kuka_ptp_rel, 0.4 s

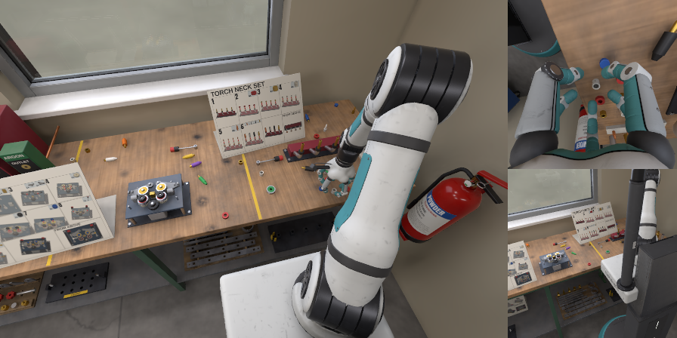R joints 33 34 117 0 29 33, 447 -249 916, 0 0 -100, 40 -92 0, 55, tips 0 -35 147, 34 -11 147, 21 29 146, -21 29 147, -34 -11 147. Torso joints 764. Base. Camera 14 168 1702, 59 -14 -80, -23 -97 0

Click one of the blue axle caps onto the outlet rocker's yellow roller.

PTP_REL {A1 -3.04, A2 0.73, A3 -1.89, A4 -0.28, A5 1.07, A6 -11.03}
GRIP(22.0)
SET_thumb({thumb_x 0.0, thumb_y 14.1, thumb_z -4.9})
SET_index({index_x -17.0, index_y 5.7, index_z -6.8})
SET_middle({middle_x -10.1, middle_y -14.8, middle_z -6.7})
SET_ring({ring_x 10.1, ring_y -14.1, ring_z -6.7})
SET_little({little_x 16.9, little_y 5.5, little_z -6.7})
